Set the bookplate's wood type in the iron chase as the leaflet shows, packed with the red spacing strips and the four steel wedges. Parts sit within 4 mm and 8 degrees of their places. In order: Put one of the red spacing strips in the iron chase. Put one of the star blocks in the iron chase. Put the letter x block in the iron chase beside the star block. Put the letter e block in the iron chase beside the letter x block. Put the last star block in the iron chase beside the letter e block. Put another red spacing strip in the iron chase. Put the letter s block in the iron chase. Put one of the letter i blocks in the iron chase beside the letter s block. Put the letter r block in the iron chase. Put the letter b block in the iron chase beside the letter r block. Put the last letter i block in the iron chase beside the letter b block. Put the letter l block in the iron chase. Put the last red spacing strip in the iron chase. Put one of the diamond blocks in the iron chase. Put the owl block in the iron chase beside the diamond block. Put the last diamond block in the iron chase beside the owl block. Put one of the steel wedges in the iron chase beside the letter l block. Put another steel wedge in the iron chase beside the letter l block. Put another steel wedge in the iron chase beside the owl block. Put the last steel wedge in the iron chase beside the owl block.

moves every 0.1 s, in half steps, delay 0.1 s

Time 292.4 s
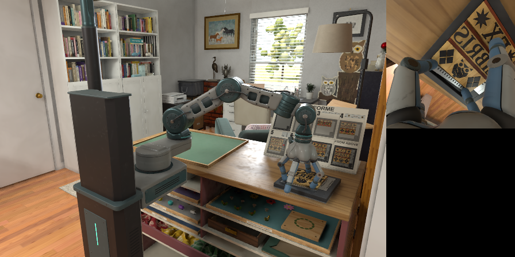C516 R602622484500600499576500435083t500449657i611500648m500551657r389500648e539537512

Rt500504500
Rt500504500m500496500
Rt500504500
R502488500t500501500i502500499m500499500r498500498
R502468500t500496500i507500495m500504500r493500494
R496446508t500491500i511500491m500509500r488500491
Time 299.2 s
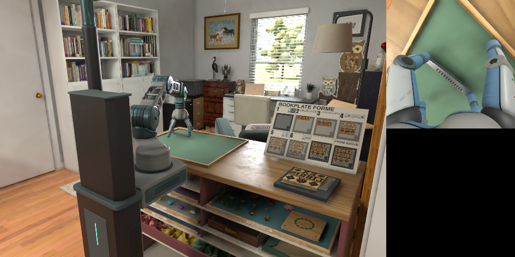C516 R481622663500600500575500434128t500427658i606500652m500573657r394500652e462540596

R513418483498500500500i497500501r503500502
R524432461
R537460440498500498500
R553482417496500498500e497460448
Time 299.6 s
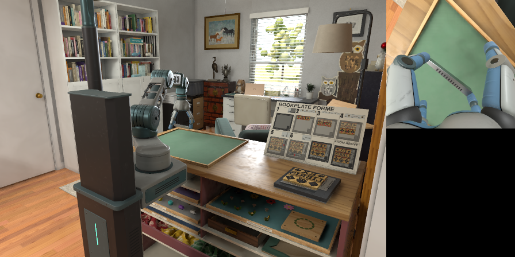C516 R485608658500600500575500434128t500427658i602500653m500573657r397500653e463533591

R566492397496500498500e501458440
R576498384496500496500
R581498378496500496500r499500499
R579500376
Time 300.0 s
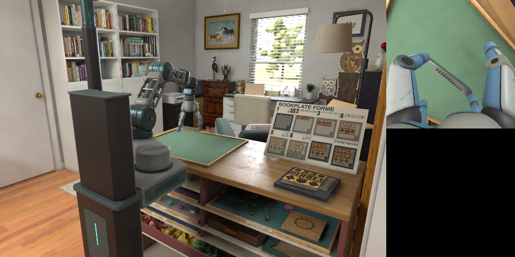C516 R499607636503600498575497434128t500427658i602500653m500573657r398500654e463523578

R579500376496500498500
R581498376r501500500
R581498378
R581498378
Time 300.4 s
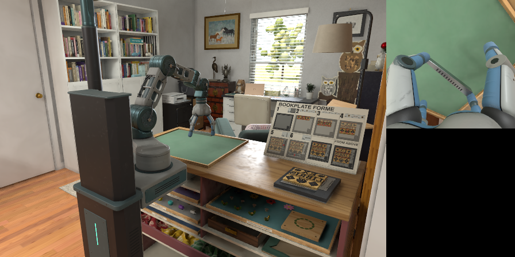C516 R516607610504600497575496434128t500427658i602500653m500573657r397500653e467515565

R581498378
R581498378e528496461
R581498378
R579500378
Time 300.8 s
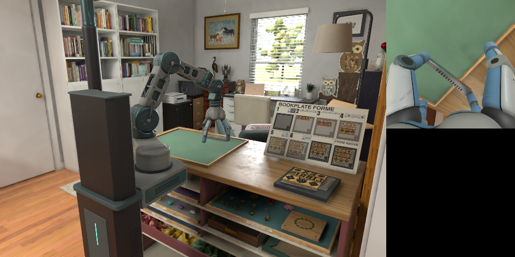C516 R534607584504600497575495434128t500427658i602500653m500573657r398500653e472512555

R579500378
R581498378
R579498380
R581498378
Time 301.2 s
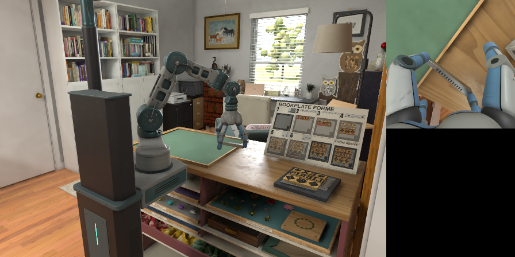C516 R551607558503600497575495434128t500427658i602500653m500573657r398500653e482512548

R579500378
R579498378
R579498380
R581498378e577528454
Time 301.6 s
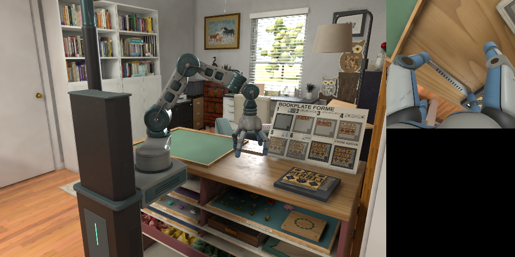C516 R567607532503600497575496434128t500427658i602500653m500573657r398500653e497514541

R581500378e577532450
R579500378e579534444
R579502380500498498500
R579514380
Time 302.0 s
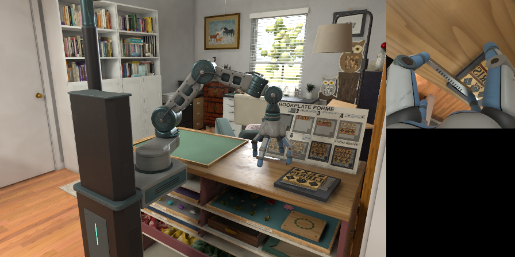C516 R585607507503600497575496434128t500427658i602500653m500573657r398500653e514520530

R576522384
R568530397
R555534415
R539530440
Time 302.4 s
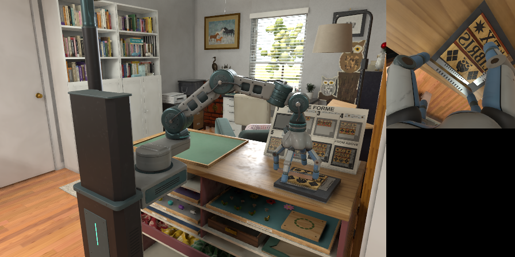C516 R600613483503600497576496435128t500427658i602500653m500573657r398500653e532529515

R526522463
R513512483498500498500
hold
hold
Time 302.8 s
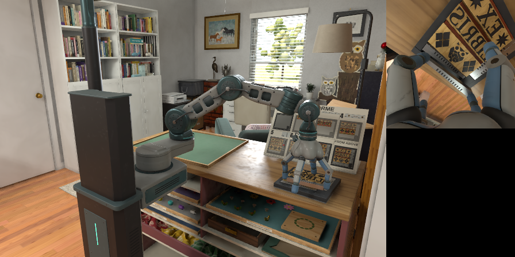C516 R605617476503600497576495435128t500427658i602500653m500573657r398500653e539534508

hold
hold
hold
R500508502500500498500
R500516502502500496500t500505500i502500500m500492500r498500499
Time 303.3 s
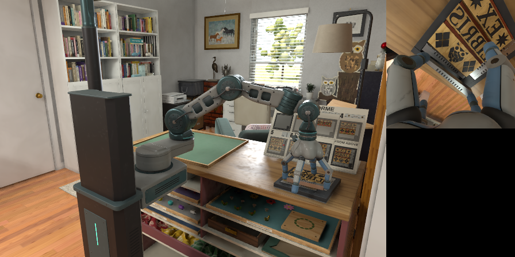C516 R605617476504600497576495435128t500427658i602500653m500573657r398500653e539534508

R498518502i503500499r497500499
R496514502t500504500i504500498r496500498
R487508509i504500498m500493501r496500498
R479504519i504500498r496500498
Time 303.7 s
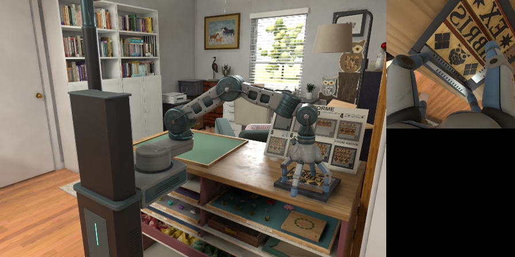C516 R604621477505600498576495435128t500427657i605500652m500574657r395500652e539535508

R479500521i503500498e479496519
R481500515t500503501i502500498m500493501r497500498
R487502509
R492502506i502500499
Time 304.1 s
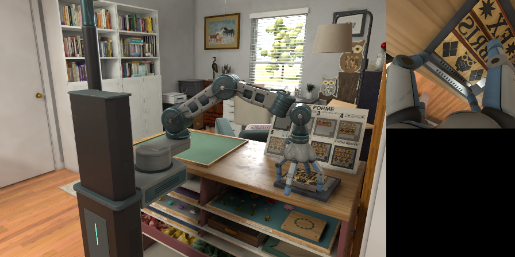C516 R600621480505600498576495435128t500426657i609500650m500574657r391500650e535534511

R498504504504500504500i502500499r499500499
R502506500506500508500r499500499
R504504498506500506500
R502502500
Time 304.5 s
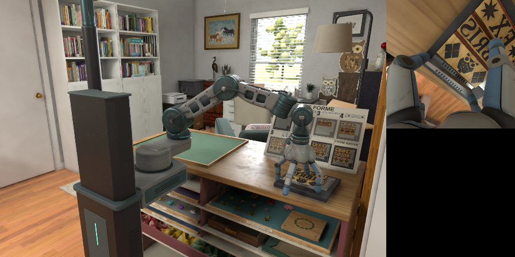C516 R600622481501600501576499435128t500426658i610500649m500573657r390500649e536534510

hold
hold
Rt500503500m500496500
Rt500501500m500499500
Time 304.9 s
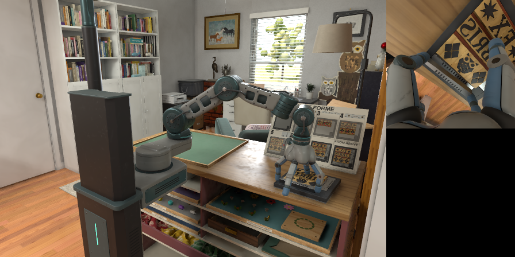C516 R600622481501600501576500435128t500426658i611500649m500573657r389500648e537535509

Rt500499500m500501500
Rt500497500m500503500
Rt500496500m500503500
hold
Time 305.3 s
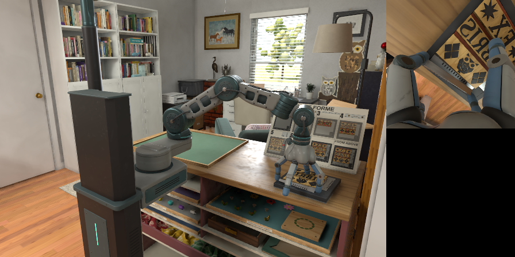C516 R600622481501600501576500435133t500424658i611500649m500576657r389500648e537535509

Rt500499500i504500497m500502500r496500497
Ri509500494r491500494
Ri510500492r491500493
Ri508500493r492500493
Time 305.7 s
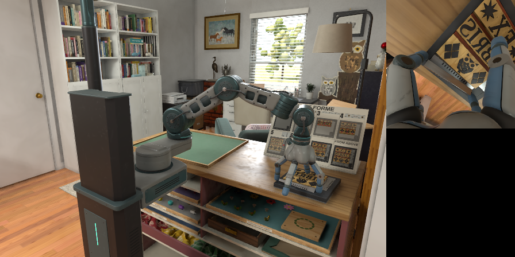C516 R600622481501600501576500435137t500422658i616500645m500578657r383500644e537535509

Ri505500495r495500495
Ri503500497
Ri502500498r498500498
R500500498502500498500t500497500m500503500
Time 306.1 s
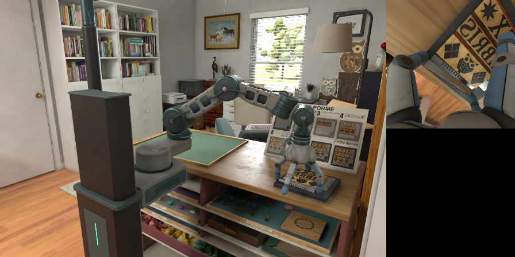C516 R600622481501600501576500435137t500422658i623500639m500578657r377500639e537535509

R498500496513498491500
R494500492525496479500t500498500
R493500490540494470500
R491500489548494465500
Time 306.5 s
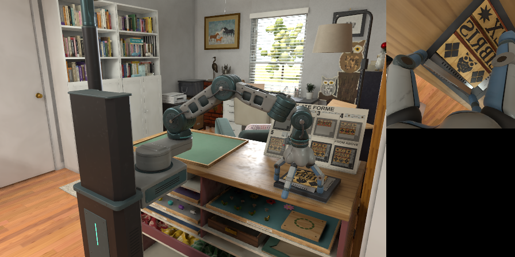C516 R600622480510599513577500436142t500419658i624500638m500580657r376500638e534534505

R493502490552494463500
R492504492552492463500
R492506492548492467500
R494506494540494472500
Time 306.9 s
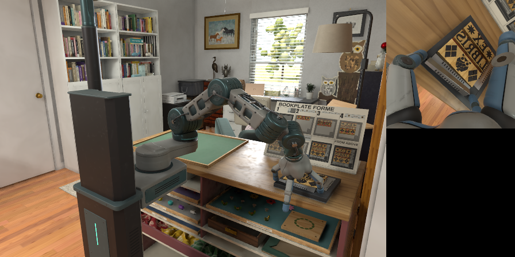C516 R599622479533583546581501441143t500419658i624500638m500581657r376500638e530535485

R496504498525498483500
hold
Rm500499501
hold
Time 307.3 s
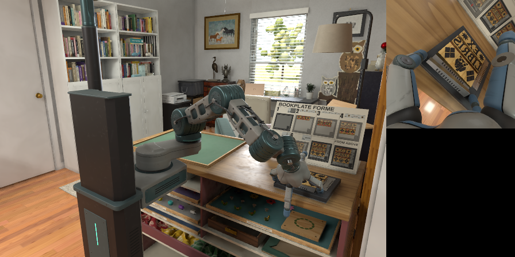C516 R598622479540572557582501442143t500419658i624500638m500581657r376500638e530540474

Rm500498501
R500502500500500502500t500504501i498500502m500493501r502500502
R502504502502500504500t500505501i493500506m500491501r506500506
Rt500506501m500489502r507500506
R500504502t500505500i493500505m500489501r507500505
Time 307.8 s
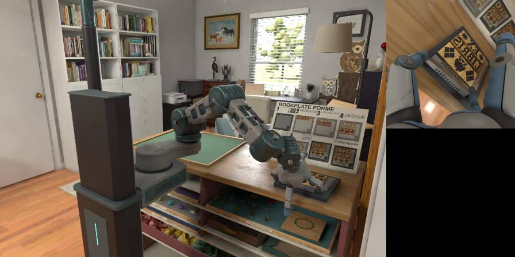C516 R599622479540572558581502442137t500423658i620500641m500579658r379500641e530540473

Ri493500505r507500505
Rt500504500i493500505m500489501r507500505
Rt500505500i493500505m500489501r507500505
Ri493500505r507500505
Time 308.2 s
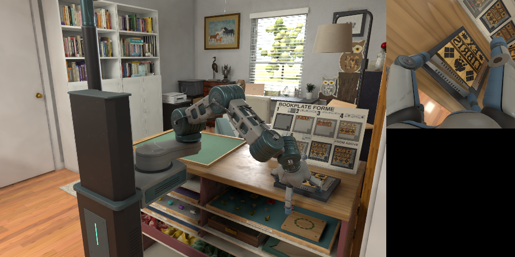C516 R599622479540572557581501442130t500426658i612500648m500575658r388500648e530541473

Rt500505500i493500504m500489501r507500504
Rt500506500i493500504r507500504
Ri493500504m500489501r506500503
Ri493500504r506500503
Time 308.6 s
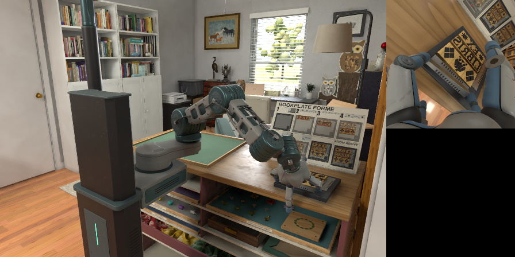C516 R599622479540572557581501442128t500427658i604500653m500574658r396500653e530541474

hold
R500496502r504500502
R498486502
R500476500
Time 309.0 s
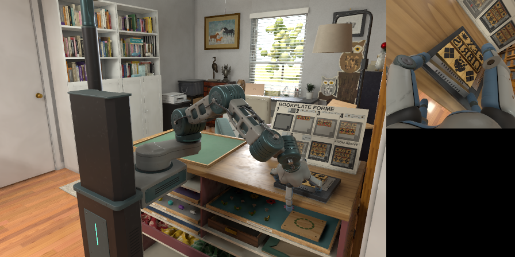C516 R599621479539572558581502442128t500427658i598500656m500574658r401500655e530540474

R500470498498500502500
R508474494488500507500
R519482491477500513500
R529488488469502518500
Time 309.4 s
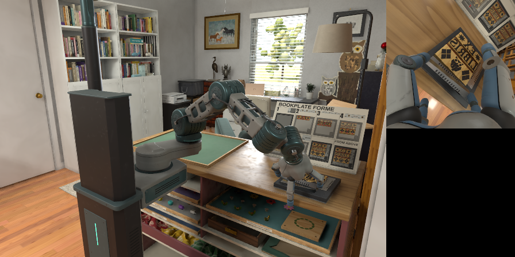C516 R600617478536576553581502442128t500427658i598500656m500574658r402500656e530537476

R533492484461504522500e521490559
R537492482455504524500
R537494484453504525500
R539496482455504524500
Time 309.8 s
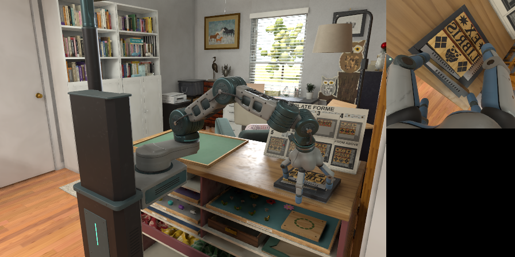C516 R606616474524593529580498440128t500427658i598500656m500574658r402500656e534534487

R537500484457504522500
R531502488461504520500
R524502493467502516500
R514500497479502509500
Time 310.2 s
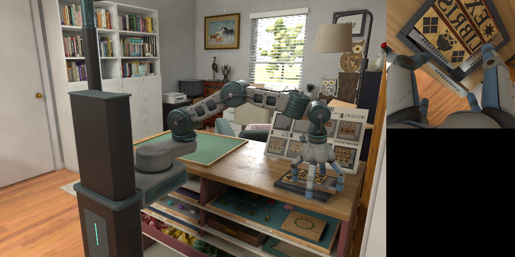C516 R613616470509600501579494439128t500427658i598500656m500574658r402500656e542539499

hold
hold
R500502500t500506500m500491499
Rt500506500m500492499
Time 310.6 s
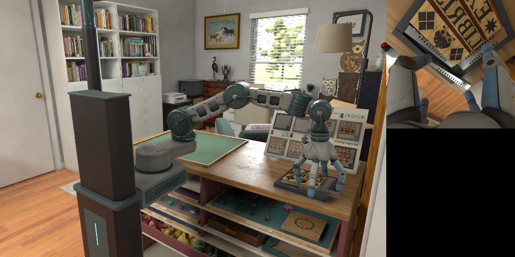C516 R614616469507600495579492439113t500433658i598500656m500564659r402500656e545541503

Rt500504500i526500482m500498499r473500482
Rt500504500m500496500
Rt500504500m500495500r479500485
Rt500504500
